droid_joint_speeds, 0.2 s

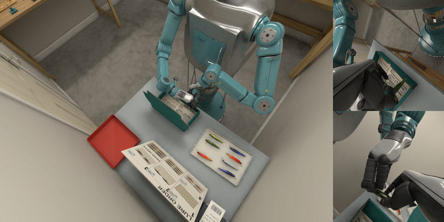R joints 35 8 -47 85 82 -62 -59, 371 114 124, -10 47 -88, -11 87 47, 4, tips 15 32 125, 16 60 126, 6 44 68. L joints 37 34 -62 136 31 -93 -22, 333 106 138, 42 36 -84, -7 93 36, 15, tips 17 -26 106, 17 -68 108, 6 -43 74. Torso joints 406. Base. Camera 719 345 1005, -23 -34 -91, -67 73 -11

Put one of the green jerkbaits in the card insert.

[-0.11, 0.11, 0.01, 0.30, -0.34, 0.24, 0.43, 1.00, 0.000, 0.000, 0.000, 0.000, 0.000, 0.000, 0.000, 0.000, 0.000, 0.03, 0.12, 0.06, 0.29, 0.49, 0.00, -0.24, 0.85, 0.000, 0.000, 0.000, 0.000, 0.000, 0.000, 0.000, 0.000, 0.000, 0.000, 0.000, 0.000, 0.00]
